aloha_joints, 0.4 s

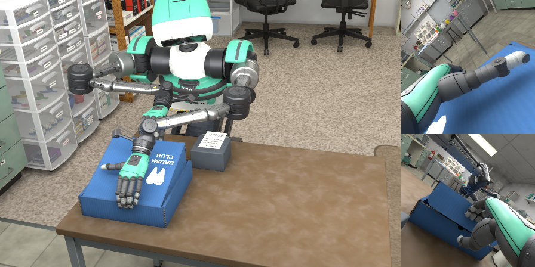R joints 115 32 -101 136 15 -97 102, 521 0 111, 58 4 -82, 82 5 58, 48, tips 15 14 125, 21 77 125, 4 78 125, -13 79 121, -28 81 110. L joints 107 12 -84 61 45 -60 55, 785 7 65, 20 -1 -98, -98 5 -20, 61, tips 122 -15 48, 21 -92 126, 3 -91 125, -13 -92 122, -28 -91 108. Torso joints 79. Base. Camera 1814 587 926, -83 -27 -49, -29 96 -5
[1.865, 0.213, -1.464, 1.065, 0.792, -1.049, 0.961, 0.64, 0.122, -0.015, 0.048, 0.021, -0.092, 0.126, 0.003, -0.091, 0.125, -0.013, -0.092, 0.122, -0.028, -0.091, 0.108, 2.013, 0.555, -1.760, 2.379, 0.261, -1.701, 1.778, 0.50, 0.015, 0.014, 0.125, 0.021, 0.077, 0.125, 0.004, 0.078, 0.125, -0.013, 0.079, 0.121, -0.028, 0.081, 0.110, 0.079, 0.000, 0.000, 0.000]

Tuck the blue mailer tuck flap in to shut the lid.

[1.864, 0.244, -1.459, 1.139, 0.798, -1.098, 0.982, 0.49, 0.122, -0.015, 0.048, 0.021, -0.085, 0.126, 0.005, -0.086, 0.126, -0.013, -0.090, 0.122, -0.027, -0.092, 0.108, 2.013, 0.556, -1.759, 2.376, 0.261, -1.697, 1.777, 0.54, 0.015, 0.014, 0.125, 0.021, 0.081, 0.126, 0.004, 0.082, 0.126, -0.013, 0.079, 0.121, -0.028, 0.082, 0.109, 0.079, 0.000, 0.000, 0.000]
